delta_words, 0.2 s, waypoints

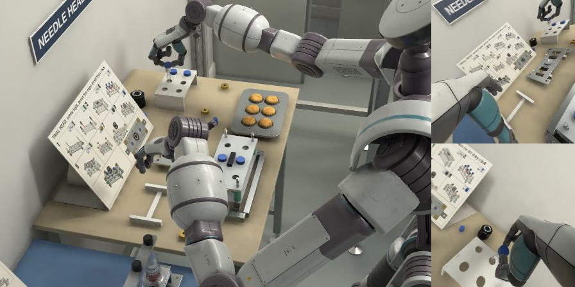R -207 1218 1921, -5 100 1, -100 -5 7, 11, tips 24 35 133, 26 78 135, 9 56 79. L -175 1185 1291, 0 100 0, 81 0 -59, 119, tips 22 14 152, 30 -130 153, 6 -130 155. Base. Camera 1349, -2 64 77, 100 3 0

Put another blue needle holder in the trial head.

R right 13 up 30 near 20 ccw 1 close 11t501505498i501494498m500500500 L right 0t500500500i500500501m500499500 B500500500
